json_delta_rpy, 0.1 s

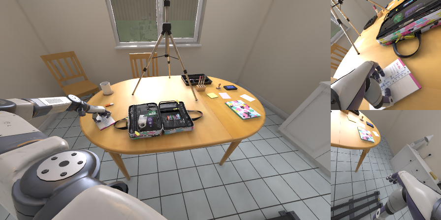R 477 -408 946, 0 0 -100, 100 0 0, 96, tips 15 -12 123, 21 106 124, 4 106 125, -13 107 122, -28 104 102. L 318 722 754, 0 0 -100, -98 18 0, 22, tips 17 -21 106, 17 -73 107, 6 -43 74, -10 -41 64, -22 -40 57. Base. Head 36 39. Camera 119 50 1302, 63 45 -63, 58 -81 0

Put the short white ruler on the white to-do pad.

{"left": {"position": {"x": 0.1, "y": 0.0, "z": 3.4}, "grip": 0.22, "little": {"little_x": -0.1, "little_y": 0.1, "little_z": 1.5}}}
